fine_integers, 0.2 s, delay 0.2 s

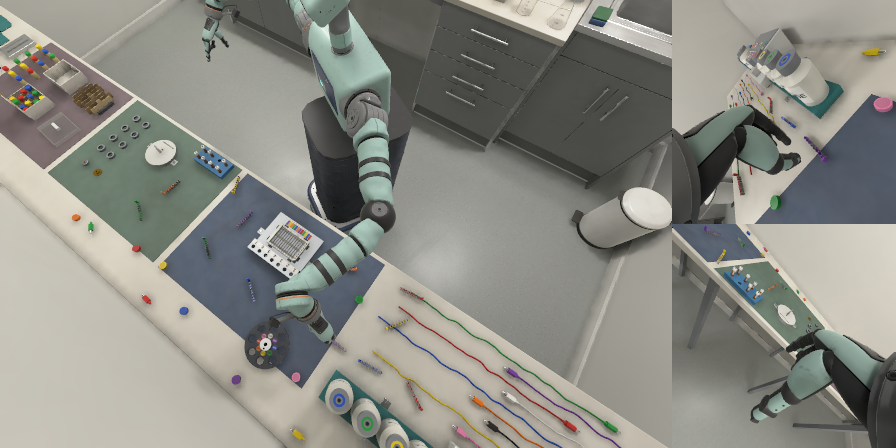R 400 -401 192, 0 0 -100, 88 48 0, 60, tips 13 -10 103, 13 89 103, 5 37 62. L 406 718 128, 0 0 -100, 42 -91 0, 7, tips 13 -25 104, 13 -53 105, 5 -37 62. Base. Camera 372 776 1012, -13 -36 -92, -92 39 -2
40013,-40086,19195,-15963,-27023,-28,6041,1277,-1025,10327,1307,8891,10349,514,3660,6245,40610,71815,12759,30655,6811,-7,720,1264,-2516,10418,1283,-5337,10539,528,-3655,6241,0,0,0

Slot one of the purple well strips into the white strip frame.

40007,-40081,19189,-15942,-27034,-12,6078,1255,-1103,10320,1283,8930,10353,516,3671,6167,40566,71869,7641,29849,9702,75,720,1263,-2540,10468,1264,-5382,10545,445,-3643,6241,-1,-2,0
